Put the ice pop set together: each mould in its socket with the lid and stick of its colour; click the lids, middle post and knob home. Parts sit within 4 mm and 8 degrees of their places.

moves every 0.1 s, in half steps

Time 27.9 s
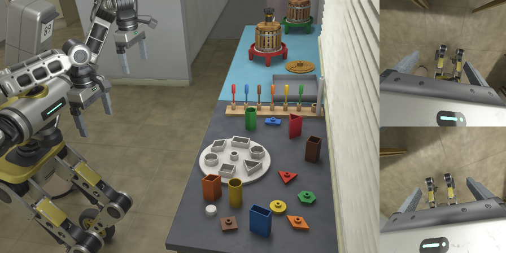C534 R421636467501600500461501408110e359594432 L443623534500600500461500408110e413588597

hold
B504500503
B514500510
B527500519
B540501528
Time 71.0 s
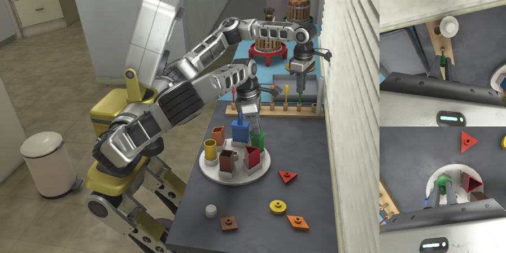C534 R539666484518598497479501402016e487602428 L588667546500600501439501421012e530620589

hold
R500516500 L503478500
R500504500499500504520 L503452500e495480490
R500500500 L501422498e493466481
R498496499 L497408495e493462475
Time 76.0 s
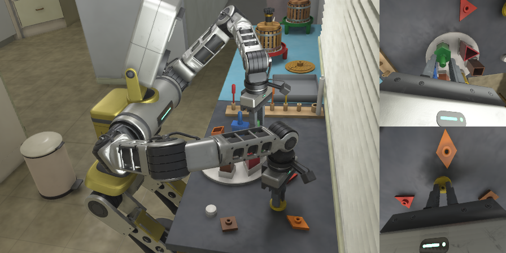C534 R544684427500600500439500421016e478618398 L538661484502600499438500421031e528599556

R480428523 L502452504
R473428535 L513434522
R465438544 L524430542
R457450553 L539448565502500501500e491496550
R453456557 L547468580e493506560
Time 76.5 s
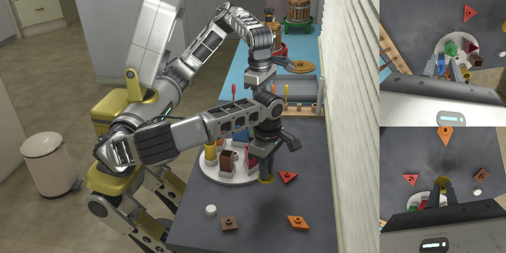C534 R535667437500600500439500421016e473608401 L543646492502600499438500421031e525597563

R450464560 L552486587e499516565
R449470562 L553496588e500522564
R448476563 L553504588502500501500e500526561
R446480565500500500500 L550508589e498528557
R446486565 L552514587e498530554
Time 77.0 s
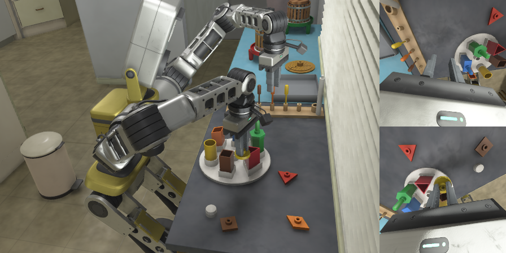C534 R521659454500600500439500421016e469601405 L557645516501600499438500421031e524604580

R447490568 L552516587e496530550
R447494568 L552520587e498532546
R445498566 L550524586e496532541
R446506565e497476531 L550532583502500501500e497532537
R449514562e500476534 L547536578e498530533
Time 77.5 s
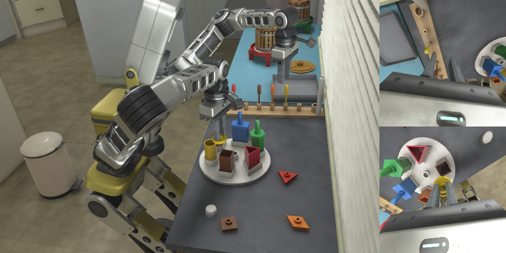C534 R508658470500600500438500421016e467594412 L569650538501600499438500421031e523612593

R462520547 L535538560
R476524527 L521534537
R490516512 L510520516
R496506505
L500500500
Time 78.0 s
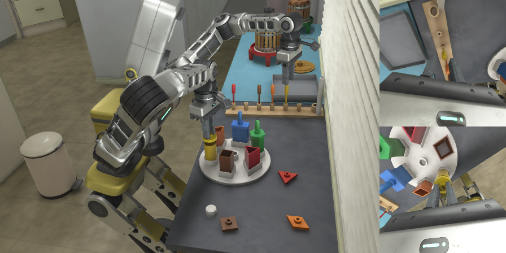C534 R501662479500600500439500421016e468592416 L576658549500600500438500421031e523617597

L501500498
R501500498 L501502498
R501506498 L498514499500498500500
R501512498 L496528499
R500516500 L496538499
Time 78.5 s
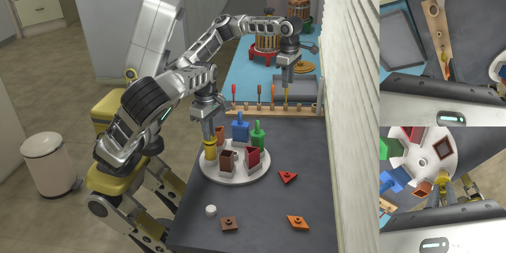C534 R501664479500600500439500421016e469592416 L576662549500600500439500421031e523618597

R500516500 L497542500
R500514500 L500532500
R500516500 L500516500502500501478
R500522500 L500504500
R500530500
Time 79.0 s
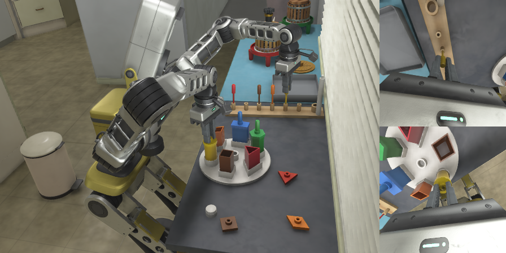C534 R501666479501600500438501421017e470593416 L575668549500600501439500421013e524621599

R500532500
hold
L501502498500500500496
hold
hold
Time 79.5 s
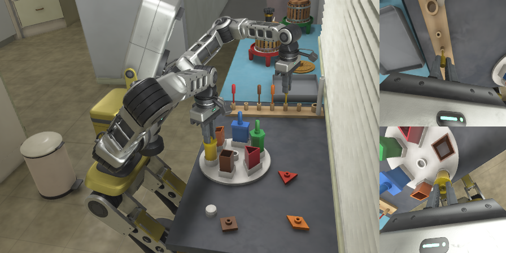C534 R501666479501600500438501421016e470593416 L575668549500600501439501421012e524621599

L503502500499500502500
hold
hold
hold
R501514498 L501478498
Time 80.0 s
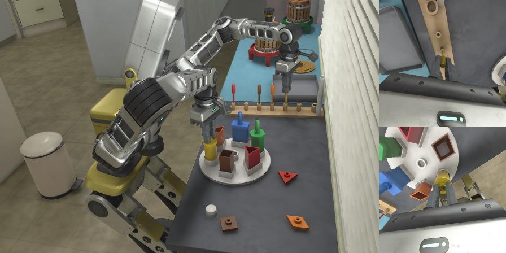C534 R501666479501600500438500421016e470593416 L575667549500600500439500421012e524621599

R501504498499500502519e497498503 L501450498e495476490
R500500500e498496506 L501418498e493464483
R500498500e497496503 L494404498e494460479
R501482498500502500500e493494499 L471412485500496500500e489464485
R501464493500506500500e484492494 L444428470500494500500e482468493
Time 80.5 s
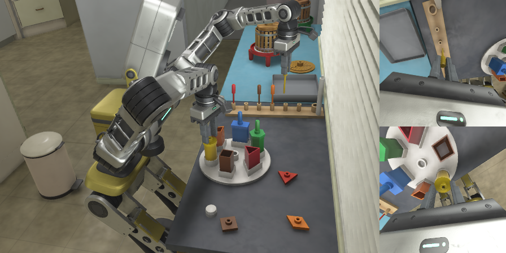C534 R501664479500600500437500422035e469593417 L571646547500600500440500420012e522613595

R504458471500510500500e472496478 L425448456500492500500e480472499
R506462447500514500500e466502463 L417462449500492500500e480474499
R509478431500516500500e464510453 L415474445500494500500e483474496
R510498424500514500500e467518450 L415480442500494500500
R510510421500514500500e470524450 L416486438499492502500
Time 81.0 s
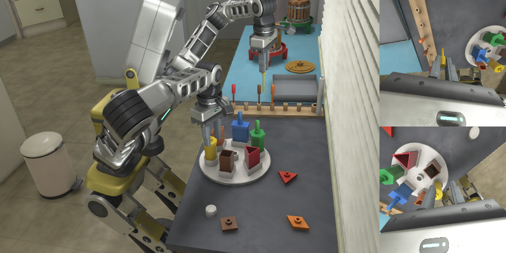C534 R503658462500600500428500431035e461594407 L549637532501600500446501416012e517605593

R510516421500516500500e470526453 L416488435499492502500
R507522424500516500500e471528457 L419490432499494502500
R509526426500514500500e473528461 L421492429499494502500
R509528426498514499500 L424494426499492502500
R509530426497514500500 L427498426500492500500e503472447
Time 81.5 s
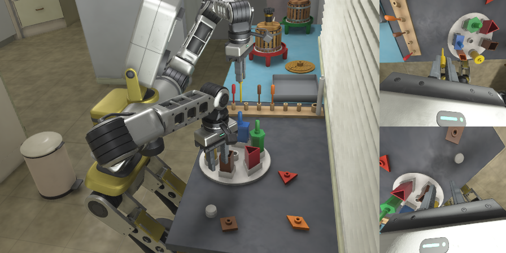C534 R505663444500600501420500441035e453602395 L529635515501600500451500413012e514595584

R509532428499514502500 L429500423500494500500e507478440
R511534430500516500500 L432502420499494502500e512482431
R508536430498516499500 L433504418499494502500e509482426
R509540431498514499500 L437508417499492502500e510486418
R508544436500514500500e487546470 L439514415499492502500e502486415
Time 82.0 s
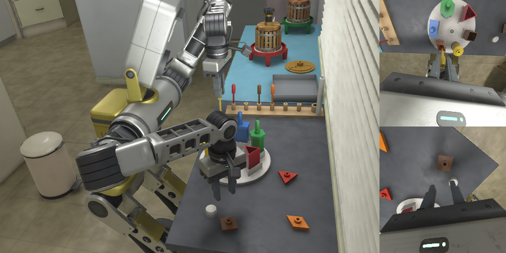C534 R508674423500600500411500453035e447611387 L509636491500600500458500409012e516590565

R507548440500514500500e489552470 L445518417500494500500e500490415
R505542457498514499500e494544476 L459524435498494499500e507502431
R504534474498512499500e497534485 L474526456
R504520490e499520492 L487518481499498502500
R500506497500502500500
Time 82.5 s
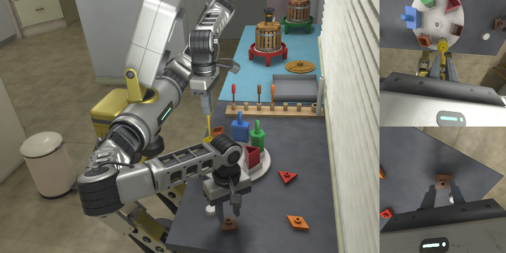C534 R509683414500600500407500462035e445621381 L501641478500600500461500408012e516589549

L502500501
hold
R500502500
R502510501 L499504502
R500518503 L497508500498500499500
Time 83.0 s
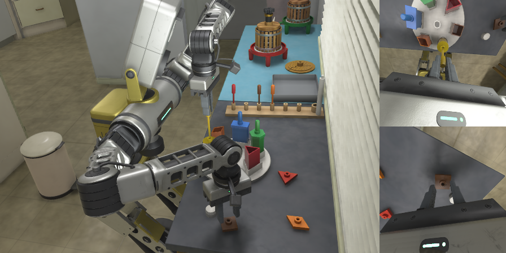C534 R509684414500600500407500462035e446622381 L501641479500600500461500408012e516589549

R499516502 L498514499
R500512500 L500520500
R500512500 L500540500
R500512500 L500558500
R500510500 L500570500
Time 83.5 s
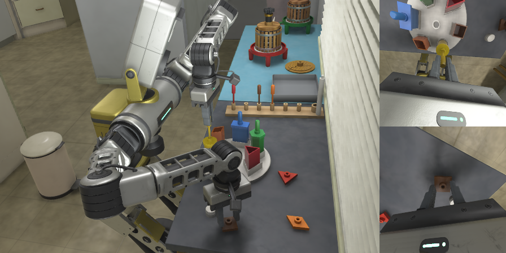C534 R509688415500600500407500462035e446623381 L501652479501600499461500408012e519591548

R500506500500500500473 L500568500e514510491
L500550500
L500528500
L500512500
hold
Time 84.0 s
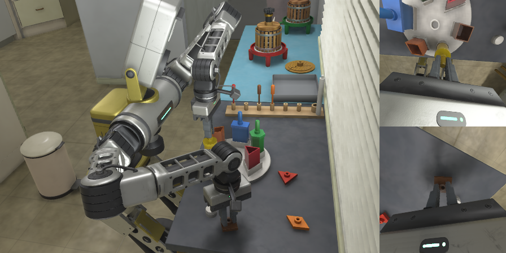C534 R509688415500600500407500462016e446623380 L501661479501600499461500408012e521593547

hold
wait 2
R502484501500504500500 L500500500500500500519
R500464503500506500500 L500496500
R501446514500510500500 L500476500
R502440525500514500500 L503452505
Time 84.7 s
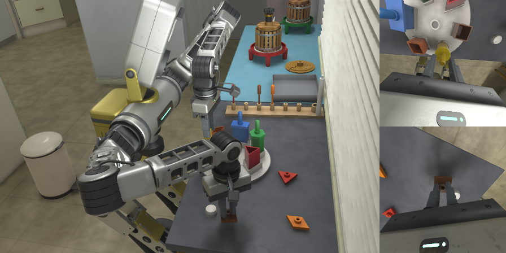C534 R509680417500600500405500468016e446621381 L501658479501600499461500408031e521593547

R503440539500516500500 L516436524
R504446551500516500500e516460524 L530434547e496496560
R504452556500516500500e520458528 L544450568e501506578
R504458559500516500500e525460529 L554470581e509518587
R506464563500516500500e526464531 L560486587e512528590
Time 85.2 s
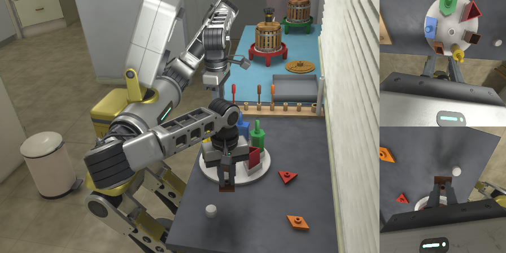C534 R510666431500600500402500483016e451611388 L511645495501600499461499408031e521594564

R505470568500516500500e528464535 L561494588e509534587
R505472568500514500500e528464538 L559500588e504540583
R505476568500514500500 L559504588e501544581
R505480571501516498500 L559506588e497548577
R505484573501516498500 L559510588e494550571
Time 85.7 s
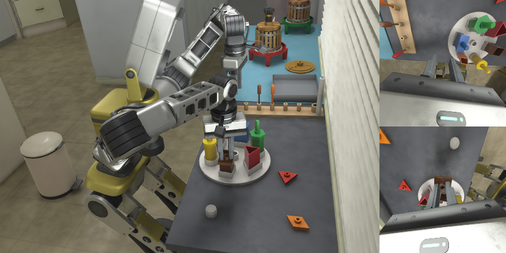C534 R511660450500600500400500497016e459601398 L527645519501600499461499408031e522605587

R505492573500516500500 L559514588e490552566
R503502569500516500500 L560516587e487552560
R504512551500514500500 L560518587e485552553
R502518531501510498500 L558522585e484552549
R501516514502506501500 L557528584503500500500e483550544
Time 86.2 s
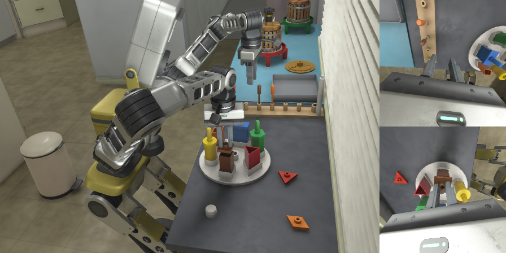C534 R512662464500600500400500510016e466596409 L543651543500600499461499408031e518620604

R500506503 L554532581e483548538
L541534562
L525532538
L512520516
hold
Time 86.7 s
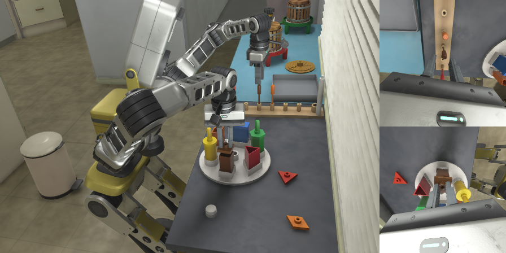C534 R512662464500600500401500510016e467596409 L551658555500600500461500408031e515630611

hold
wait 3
L501500498
hold
hold
hold
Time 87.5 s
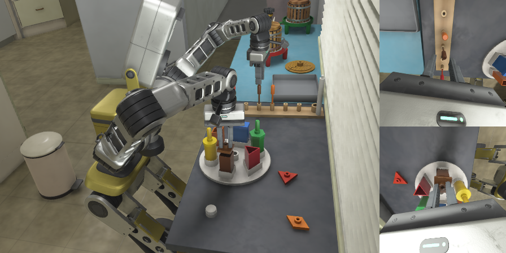C534 R512662464500600500401500510016e467596409 L551658554501600500461500408031e515629611

R498508499500500497500 L498514499499500502500
R498514499 L497528497
R501516498 L497540500
R501514498 L499544502
R500514500 L500532500
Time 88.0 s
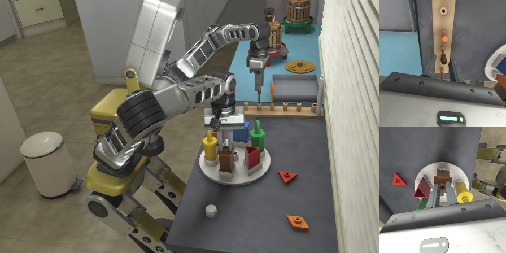C534 R512665463501600500401501510016e467597409 L551666554500600500461500408031e514633612

R500516500 L500516500500500500478
R500522500 L500506500
R498530499
R498530499
R498530499
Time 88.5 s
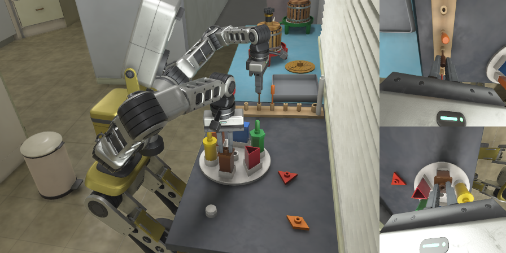C534 R512666464501600500400501510016e468597408 L550668554500600500461500408013e514634613

L501502498502500501496
hold
hold
hold
R500514497 L503476500
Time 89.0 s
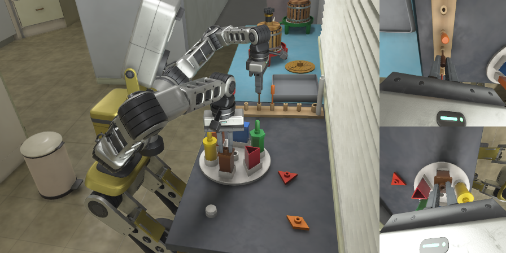C534 R512666464501600500401501510016e468597408 L550667554500600500461500408012e514634613

R500504497500500503520 L503448500
R498502499 L501420496e505462485
R498498499 L497404492e506450478
R500482497 L490400478e511444469
R505464494 L484408460e510438461
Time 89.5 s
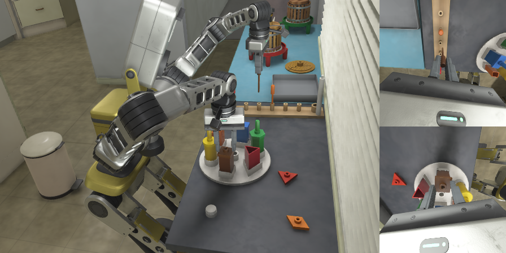C534 R512664463500600500400500510036e467597408 L549644551500600500461500408012e516623607

R520458477 L475422441e508434454
R534462458500502500500 L468438424e509438450
R544480443 L466454415e510444445
R548498438 L462466409e509448441
R549510437 L459476406e508452438
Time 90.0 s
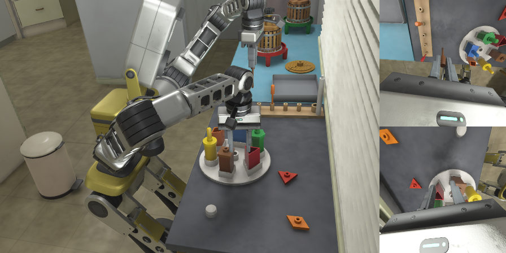C534 R522658450500600500401500511036e467599405 L540630529500600501461500408012e519607592

R551516438 L459484404497500500500e505456436
R550520440498502499500 L459492404
R548524441 L459496404
R547528440e516522490 L459502404
R547530440501502498500e517522493 L459506404
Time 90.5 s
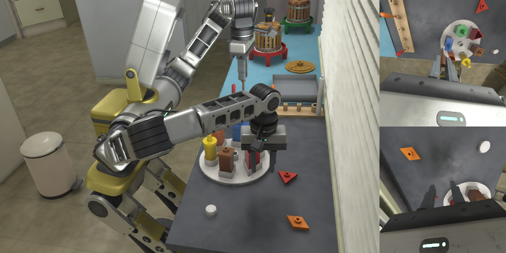C534 R536664434500600500401500512036e471606402 L529629503500600500461500408012e520596573

R547532443 L459510404
R547534443 L459514404e493478417
R546538444 L459518404e488480416
R544540446 L458520405e488488416
R543544447500502500500 L459528406e488496416
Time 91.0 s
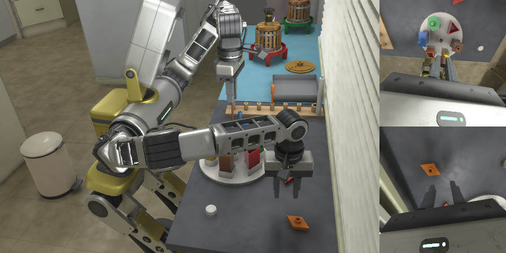C534 R548674418501600501401500513036e477614401 L518633476500600500461500408012e518591550

R539546452 L464534413e487502420
R529542467 L473536434
R517534480 L481532457
R509520492 L490520481
hold
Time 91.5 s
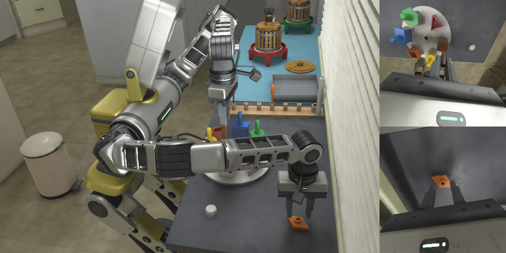C534 R554683412500600501401500513036e482621401 L512641463500600500461500408012e517592535

hold
hold
R500508500 L499504502
R498518499499502502500 L496510502
R498518499 L497516500
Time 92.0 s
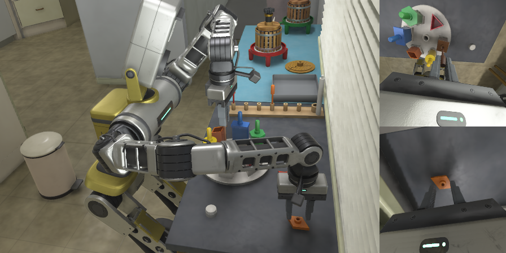C534 R554685412500600500401500514036e483621401 L512642464500600499461499408012e517592536

R500512500 L500522500
R500512500 L500540500
R500512500 L500558500e510508498
R500510500 L500568500
R500506500498500499473 L500568500
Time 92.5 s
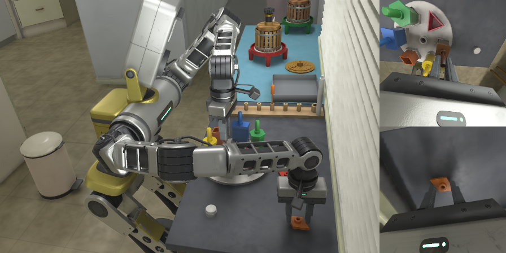C534 R554688412500600500401500514036e483623401 L511656464500600500461499408012e520594536

L502552501
L500530500
hold
hold
L500500500
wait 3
L500500500501500498519
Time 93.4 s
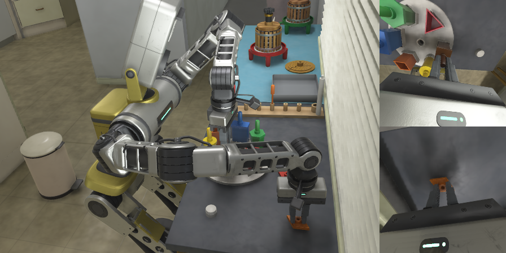C534 R554688412500600499401501514017e483623401 L512661464500600499461499408012e522597535

hold
hold
hold
R499488502500496500500 L500486500
R499468504500488500500 L500462500
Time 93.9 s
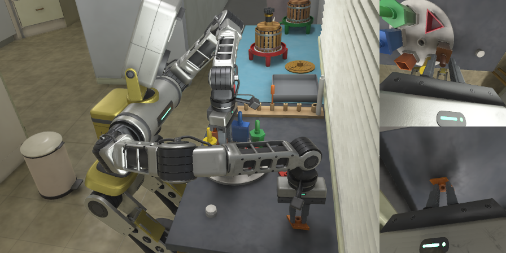C534 R554687412500600499401500513017e483622401 L512660464500600500461500408031e521596535

R497446516500480500500 L505442512e489484519
R494432532502472501500 L516430530e490482536
R488430550500466500500 L531440553e501488557
R483440565499466502500 L545464573e513496577
R480450575499466502500 L553484588e519506588
